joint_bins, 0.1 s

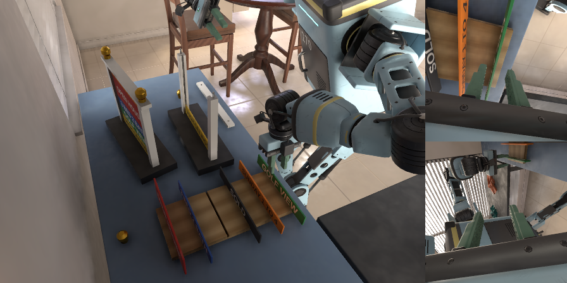R joints 104 41 -76 99 -34 68 -162, 420 -41 345, -42 82 -40, 26 -31 -91, 44. L joints 121 78 -122 137 74 -82 -13, 300 356 97, -5 13 -99, -96 -27 1, 33. Torso joints 457. Base. Camera 564 902 761, -9 -71 -70, -99 12 0

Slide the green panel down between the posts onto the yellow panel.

128 128 128 128 128 128 128 103 128 128 128 128 128 128 128 76 128 128 128 128
